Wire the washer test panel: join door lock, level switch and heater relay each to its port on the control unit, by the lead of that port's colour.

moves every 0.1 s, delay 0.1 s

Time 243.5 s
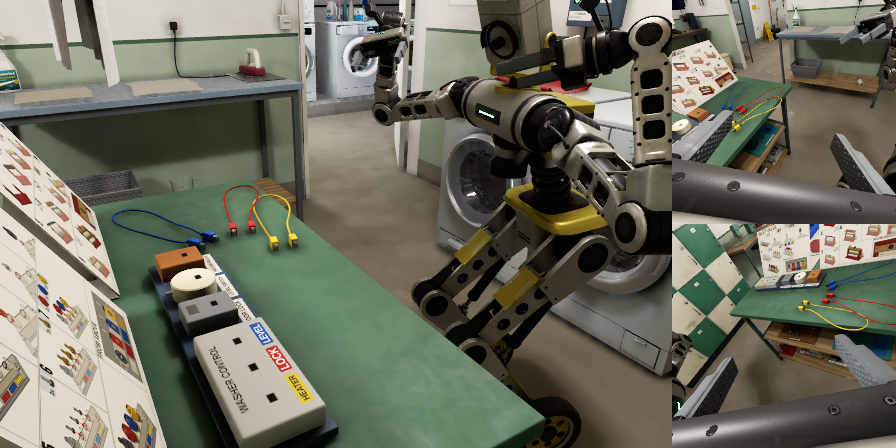C525 R525539581473541413410522538110e542582656 L579533481419531550558530576110e624582426

hold
R500498500 L500498500
R500492500e500492500 L500492500e500492500
R500484500e500483500 L500483500e500483500
R500477500e499477500 L500477500e501477500
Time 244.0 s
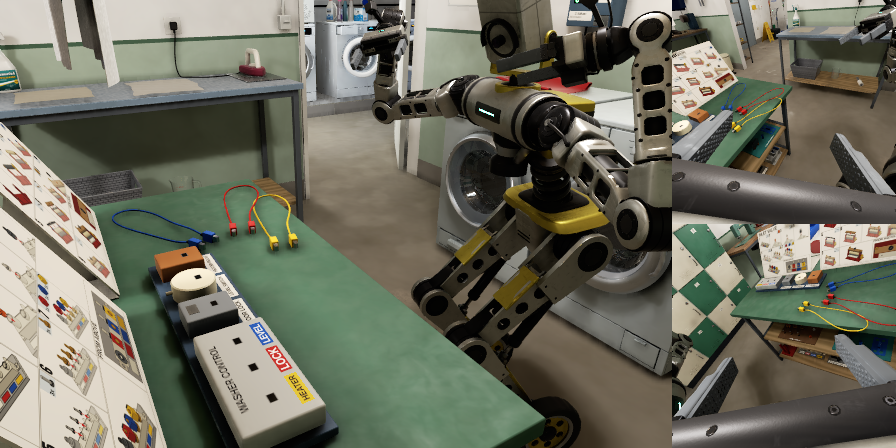C525 R525536581473541413410522538110e542581656 L579530481419531550558530576110e625581425

R500474500e498474500 L500474500e502474499
R500476500e499476500 L500477500e501477499
R500479500e500479500 L500479500e500479500
R500480500e501480500 L500480500e500480500
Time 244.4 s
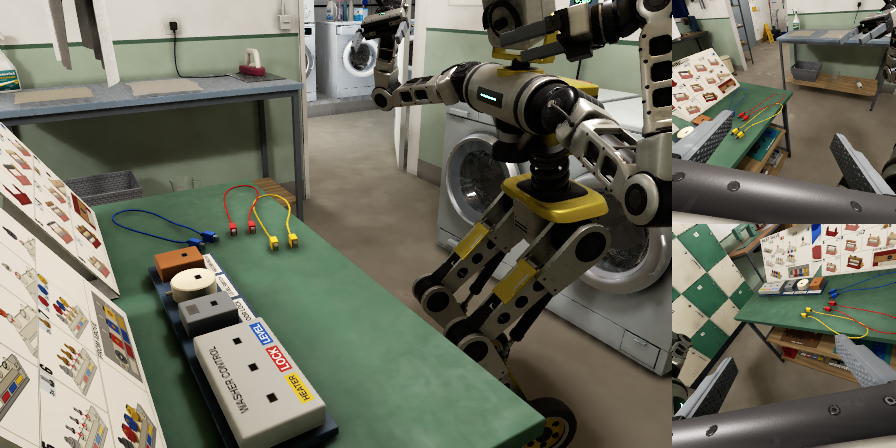C525 R525526581473542413410522538110e542571656 L579520481419531550558530576110e625570425

R500480500e501480500 L500480500e500480500
R500480500e500480500 L500480500e500480500
R500483500e501483500 L500483500e498483501
R500489500e502489500 L500489500e496490502
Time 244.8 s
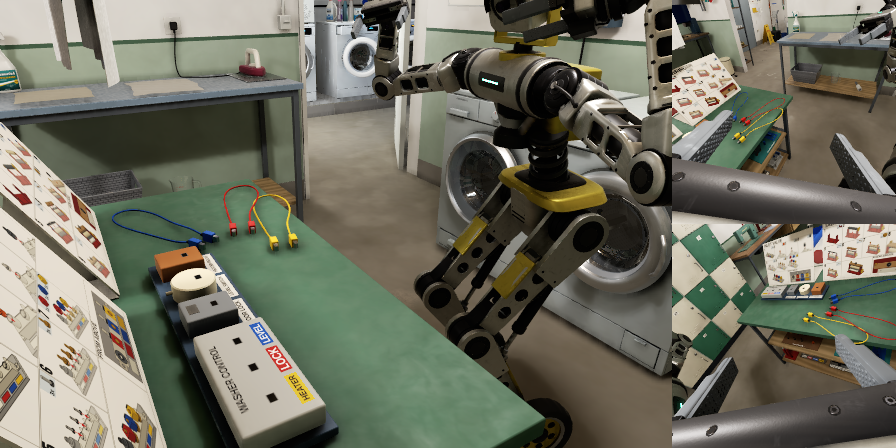C525 R525517581473541413410522538110e542562656 L579511481419531550558530576110e625561425

hold
hold
L500500500
hold
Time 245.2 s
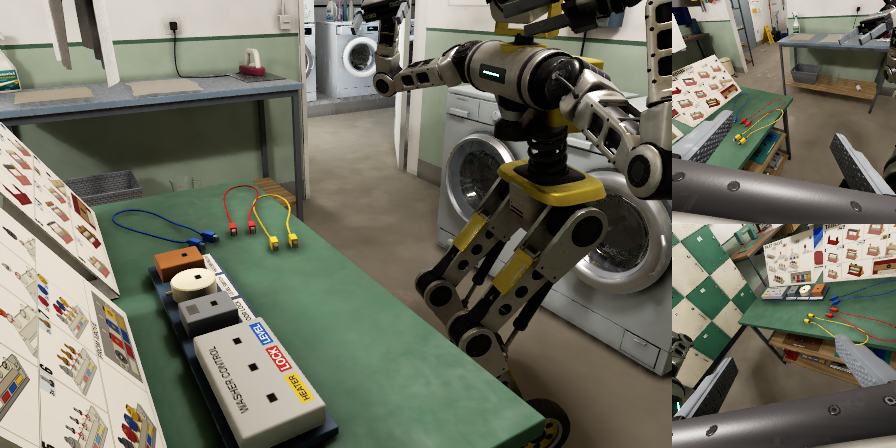C525 R525516581473541413410522538110e542559656 L579510481419531550558530576110e624559426

hold
B500500502
B500500509
B501500518
B502500528
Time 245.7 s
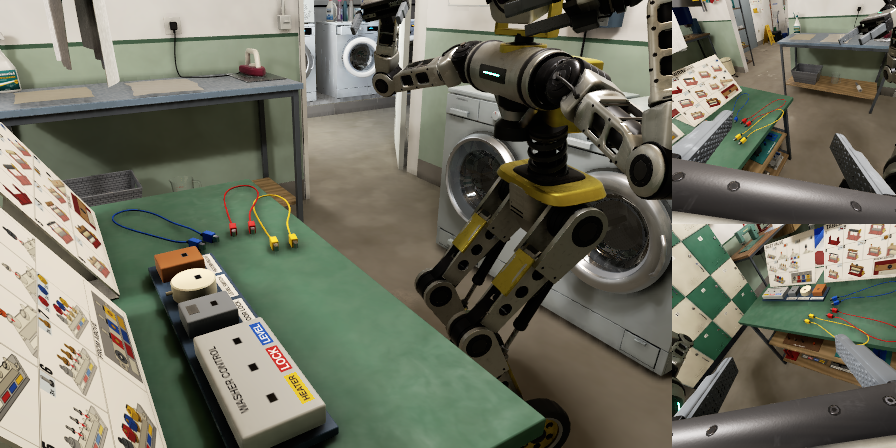C525 R525516580474541413410522537110e541559656 L580510481418531549557530576110e625559426

B502500537
R500500499 B502500546
L501500500 B503500554
B503500561
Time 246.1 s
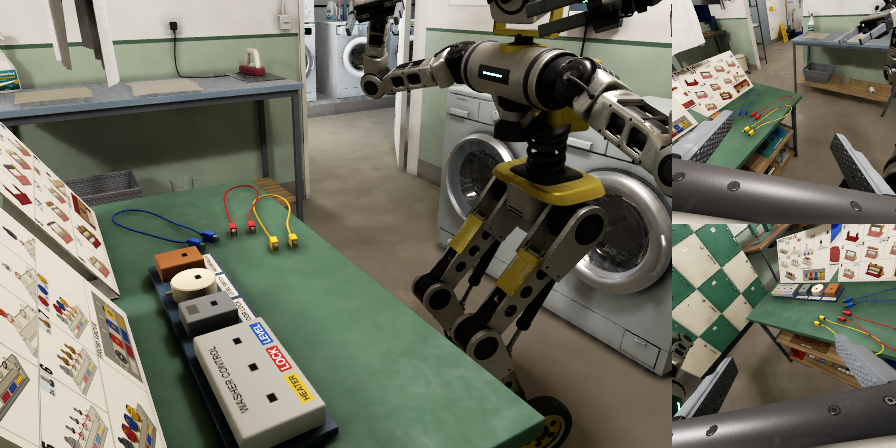C525 R522516570483541411406522528110e530559647 L587510477414531540549530582110e638559427

B504500567
L501500500 B504500573
B504501577
R500500499 B504501580
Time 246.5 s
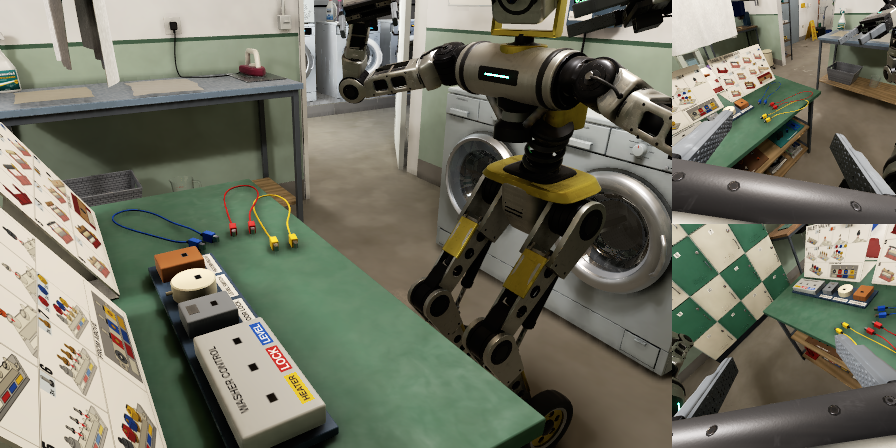C525 R519516550501541409403522509110e512559627 L602510472408531522532530590110e661559433

B504500581
B504500582
B504500582
B504501580
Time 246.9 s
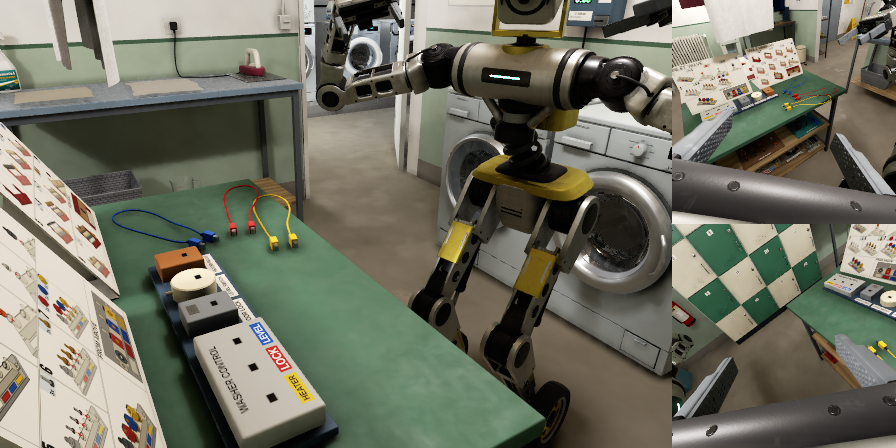C525 R522516525523541412404522485110e496559599 L620510470405531500509530595110e688559446

B504500577
B504500573
B504500568
B503501562
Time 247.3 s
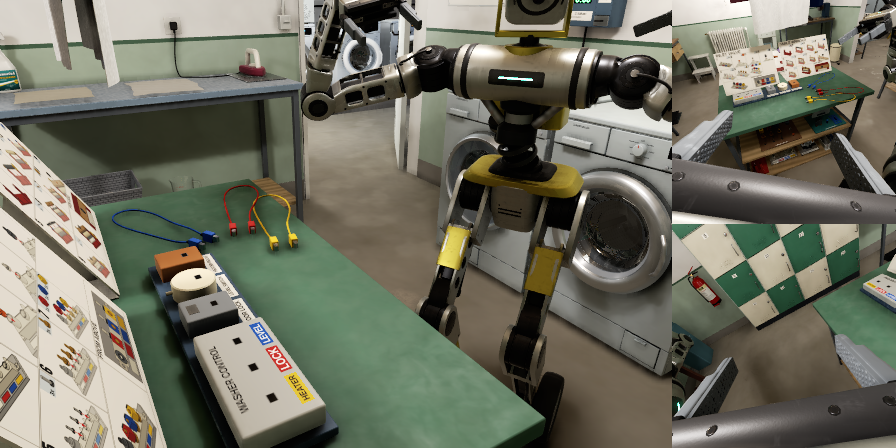C525 R530516503543542420410522463110e488559569 L638510472408531478487530595110e709559464

B503500555
R500500501 B502500547
B502500539
R499500501 B502500530
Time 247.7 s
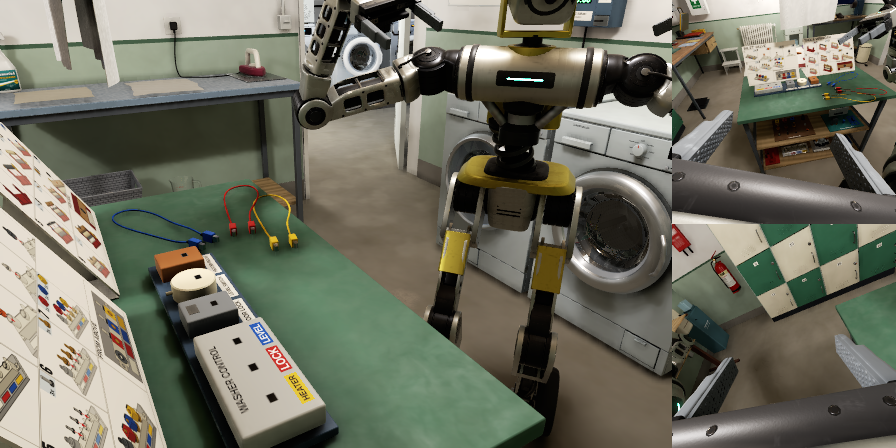C525 R538516489555541428417522449110e486559546 L651510476413531462471530591110e722559480

L500500499 B501500520
B500500510
L499500500 B504500499
B513500487
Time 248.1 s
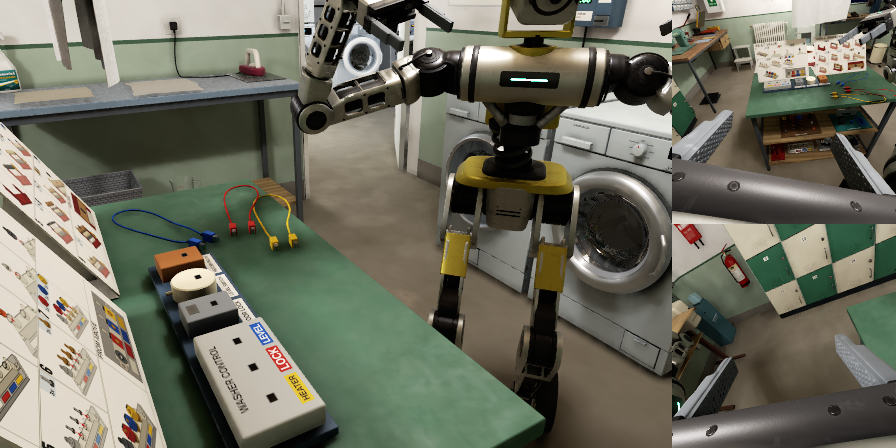C525 R542516484560541432421522443110e487559538 L655510478415531457466530589110e726559487

B526499474
R498501499 B538499462
B549498452
L499500498 B557497444
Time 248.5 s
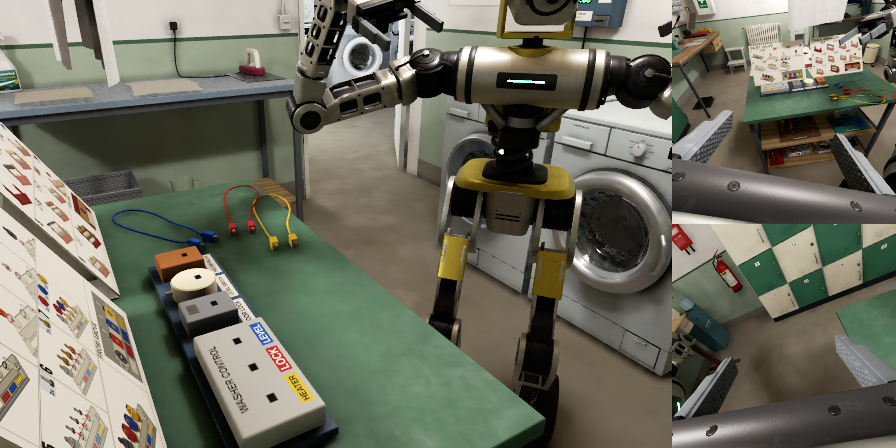C525 R534515480555541428417522449110e483559538 L647510466412531463472530591110e718559470

B562496439
B564496436
B563497436
B560497440
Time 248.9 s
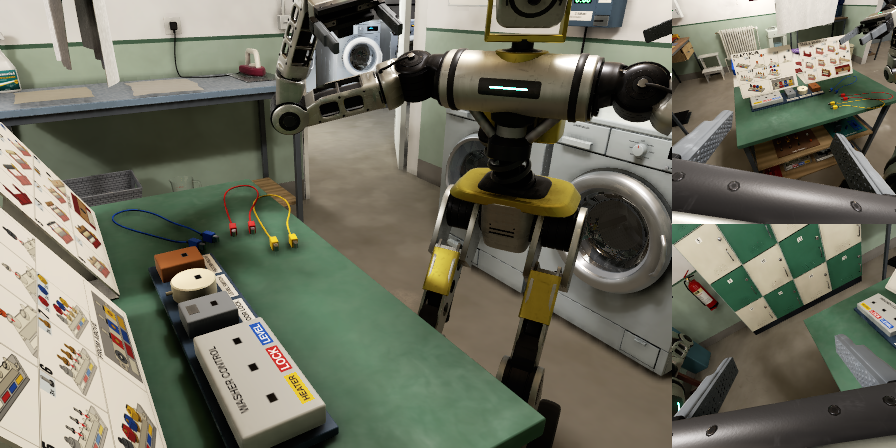C525 R513516471541541419409522465110e472559537 L621510438407531479488530595110e692559430

L500500501 B554497446
B545498454
B535499465
B523499477
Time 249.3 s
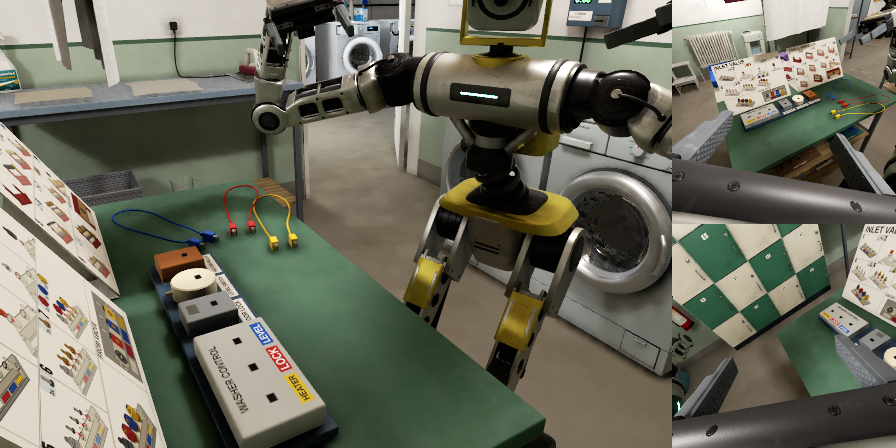C525 R492516467528541413405522480110e463559539 L593510416405531495504530595110e662559396

hold
R501499500 L502499502
hold
hold
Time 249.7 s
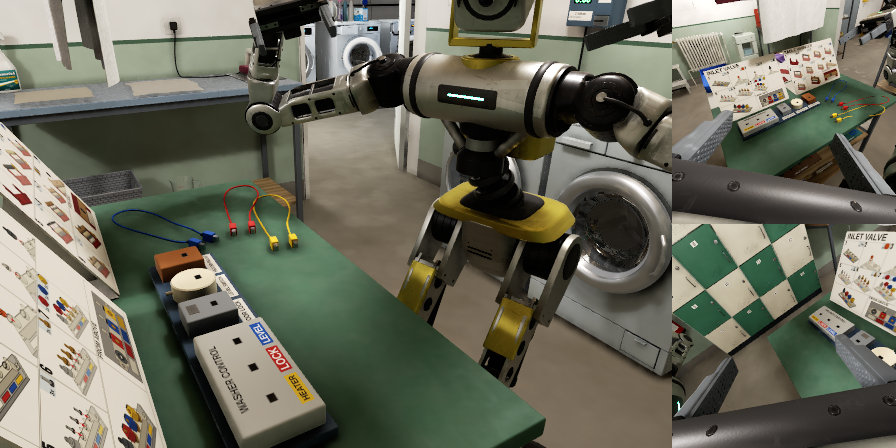C525 R487516467524541412404522484110e460559539 L586510412405531498508530595110e654559389

R499501500
hold
hold
hold
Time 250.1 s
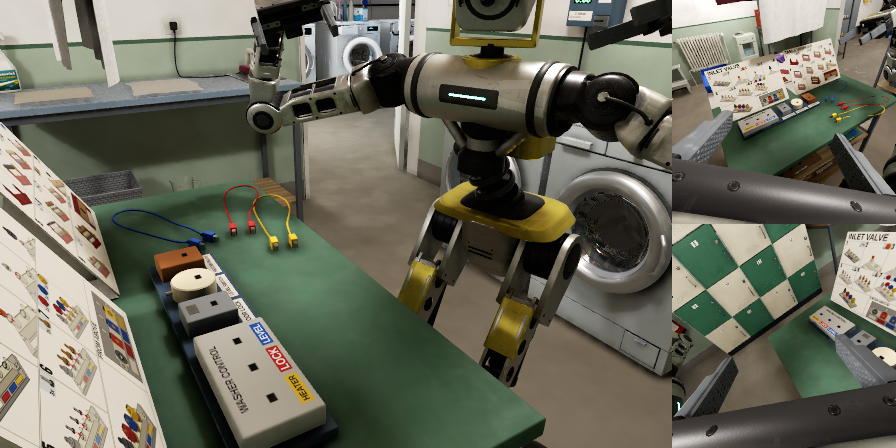C525 R487516467524541412404522484110e461559539 L586510412405531498508530595110e654559389

R494511505501499501460
R487523511502499503460
R479536517504498504460
R475544521505497506462e520535518
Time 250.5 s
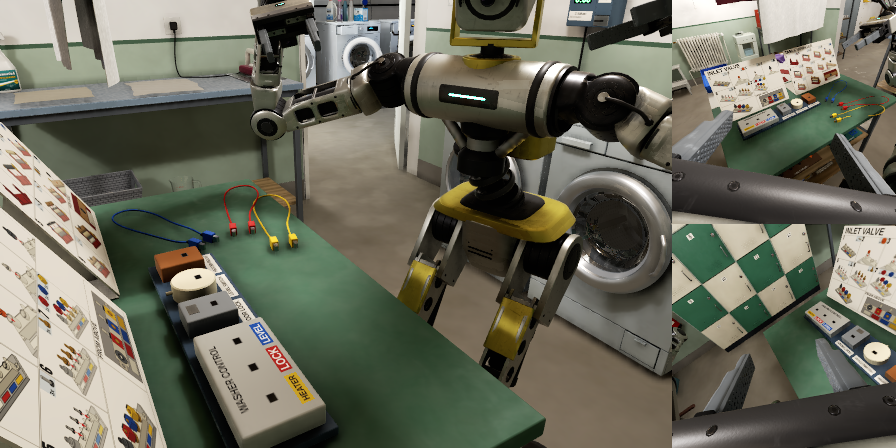C525 R483522470524544413403519483056e462564542 L586510412405531498508530595110e654559389

R473548523504497506500e525534524
R473548523504497506500e528528529
R473548523504497506500e530521534
R472548523503497506500e530516533
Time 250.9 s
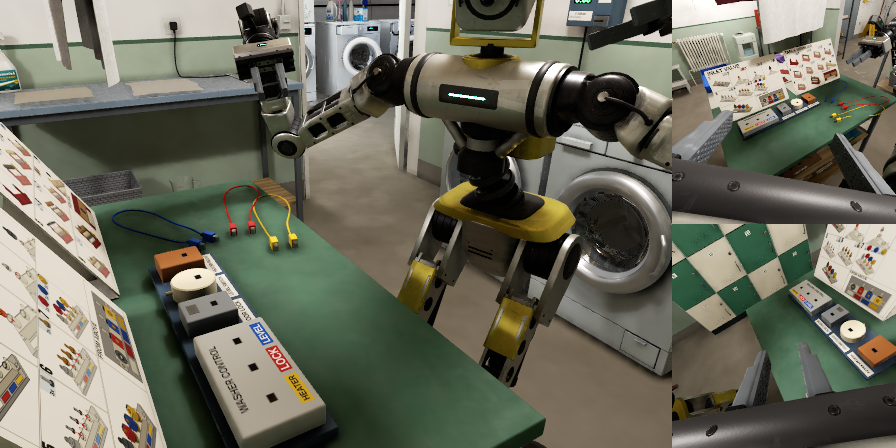C525 R472542479524550417403512480032e472578551 L586510412405531498508530595110e654559389

R472548523503498506500e529513528
R472547522503498505500e526510523
R473547522502498505500e524509518
R473547523501498504500e521506516
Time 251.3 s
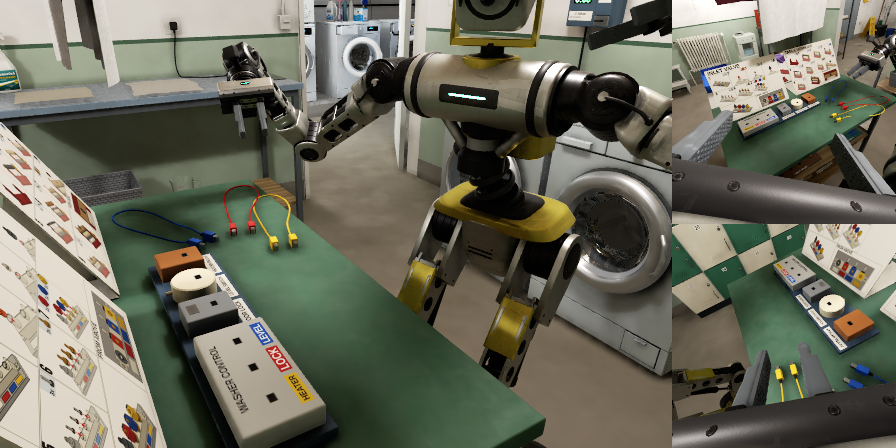C525 R460563489523555419403506477032e485584563 L586510412405531498508530595110e654559389

R473547523501499503500e518503515
R473545522501499503500
R475541519501500503500
R479537517501500502500
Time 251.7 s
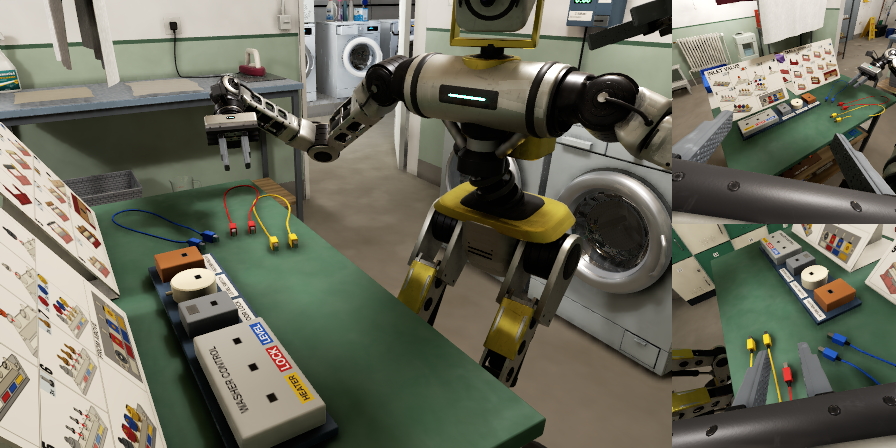C525 R448582499522556420403501475032e493587569 L586510412405531498508530595110e654559389

R484528513
R490518508501500501500
R495508504
hold
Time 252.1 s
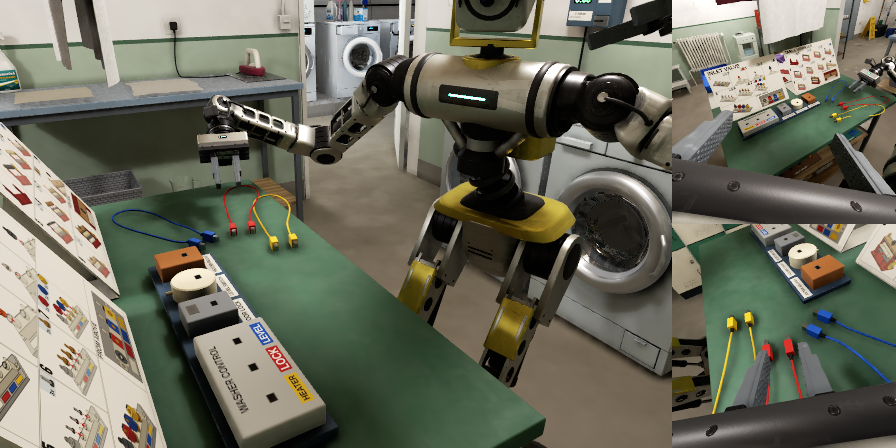C525 R442593503521557421403500475032e494588569 L586510412405531498508530595110e654559389

hold
hold
hold
R503516487500499500500
R505532475500498500500
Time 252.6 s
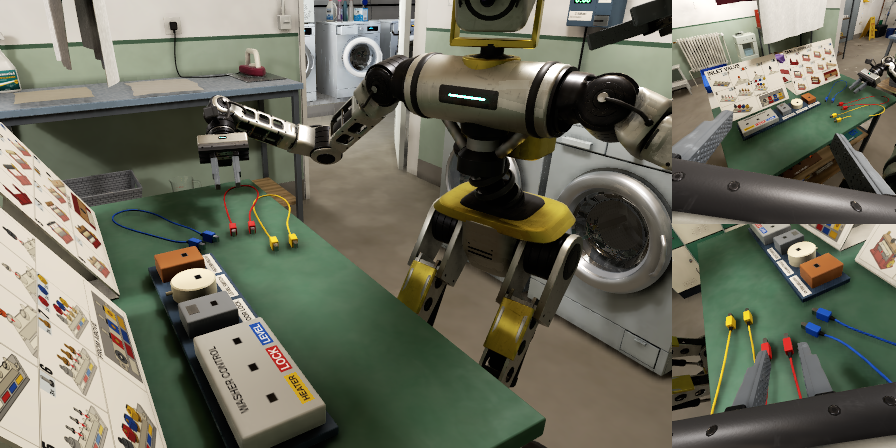C525 R442593503521557421403500475032e494588569 L586510412405531498508530595110e654559389

R507537472500498500500
R506533476
R505528481
R504522487
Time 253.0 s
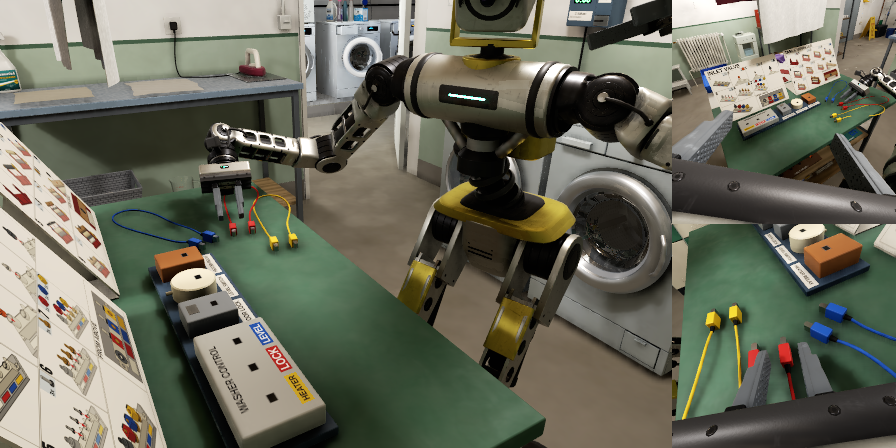C525 R445608492523557421404500472032e496593565 L586510412405531498508530595110e654559389

R502513494
R501504498
hold
R500500500500499500468
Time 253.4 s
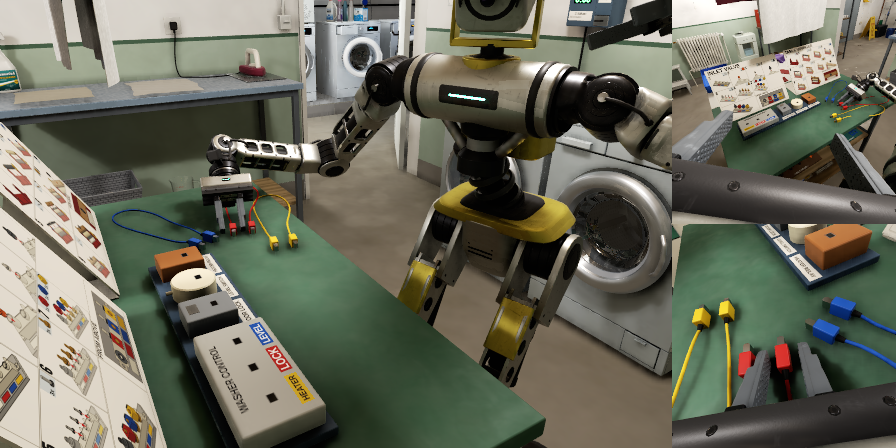C525 R446613490522557421404500473032e497595563 L586510412405531498508530595110e654559389

hold
hold
hold
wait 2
R500486500
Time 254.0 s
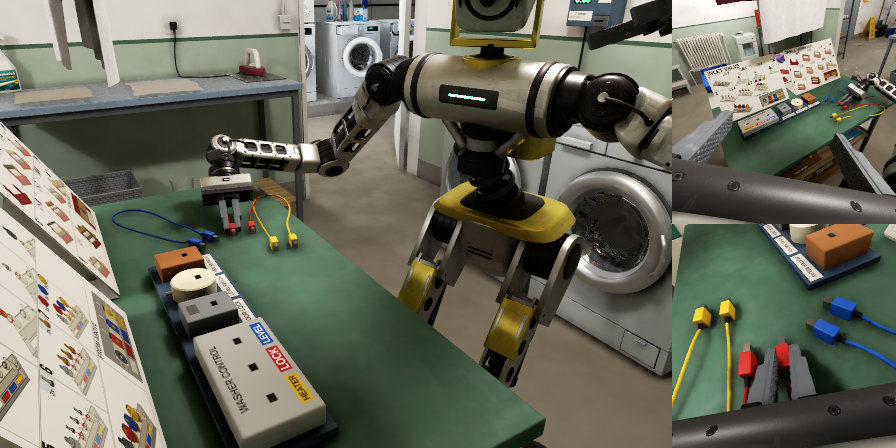C525 R446613490523557421404500472013e497595563 L586510412405531498508530595110e654559389

R500472499501501499500
R501464494505504496500e487490501
R502465487510508492500
R502476481513512487500
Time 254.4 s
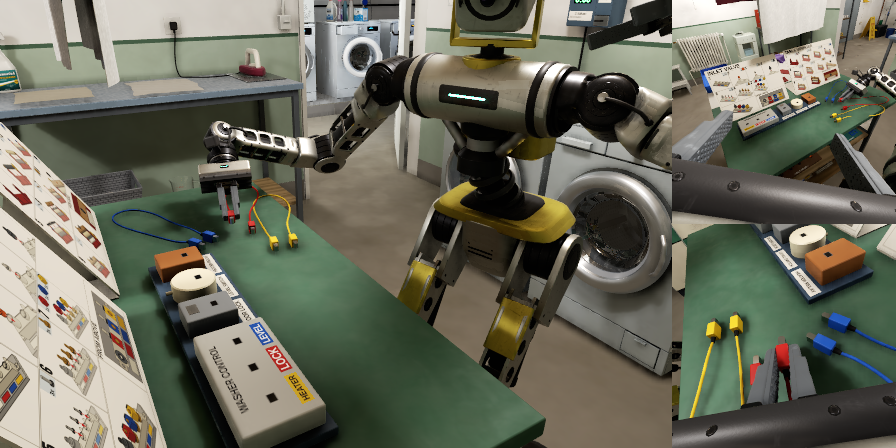C525 R446603489523559423403503474013e494592564 L586510412405531498508530595110e654559389

R503490478515516484500
R503497477516518483500
R503497477516518484500
R503496476515519485500e479490484
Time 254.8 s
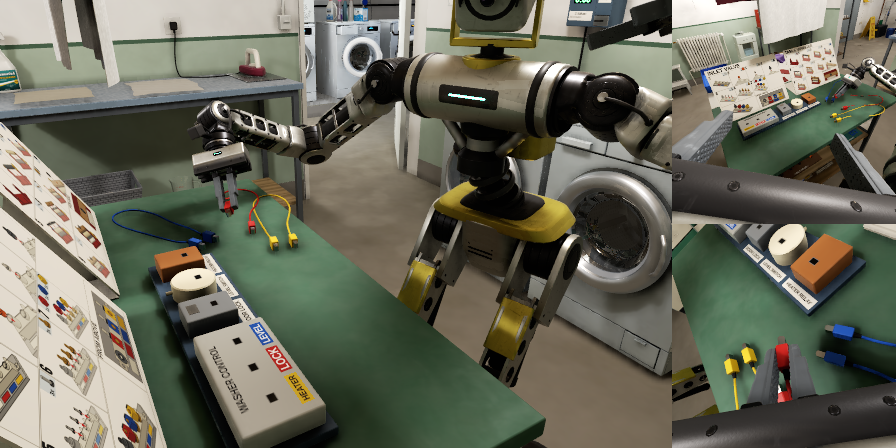C525 R447597480521571432404527498013e484585562 L586510412405531498508530595110e654559389

R503496476515521485500e481493479
R503496476514521485500
R503496475513522486500
R503496475513522487500
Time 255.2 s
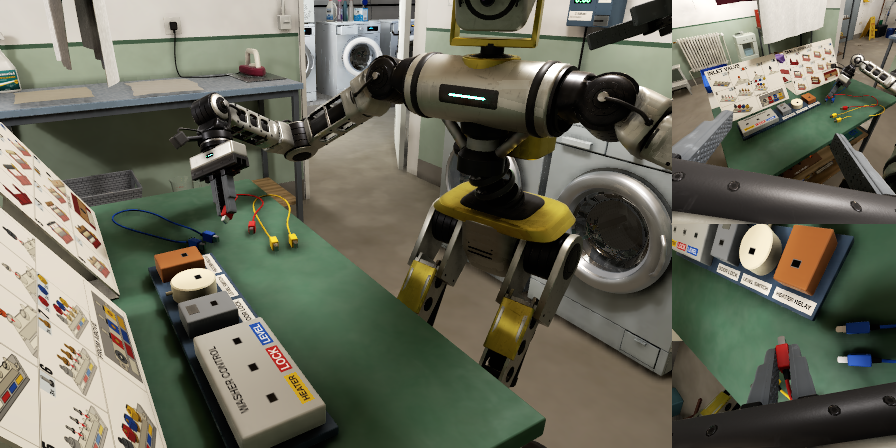C525 R448595469520580444417544533013e476581553 L586510412405531498508530595110e654559389

R503496475513523487500
R503496475512524487500
R504495474511524487500
R504495473510524487500e490493472
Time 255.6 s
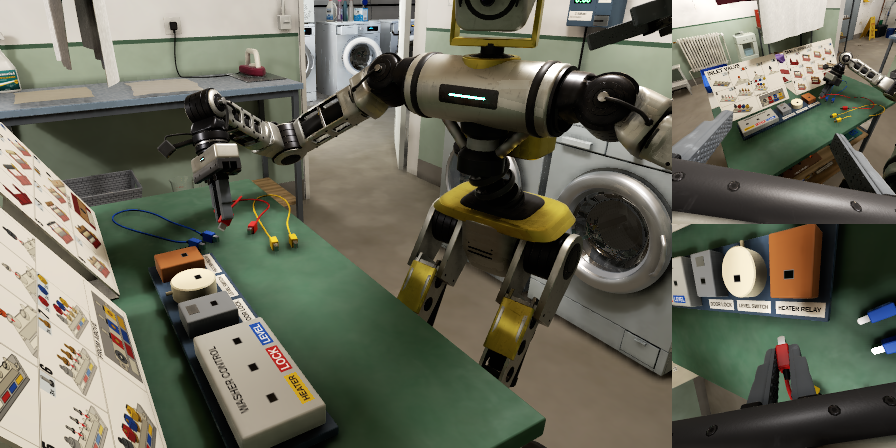C525 R450594458519586453443548566013e470580540 L586510412405531498508530595110e654559389

R504495473509525488500e490490474
R504494473508525488500e491489476
R504494473507525487500e494491474
R504495472506526487500
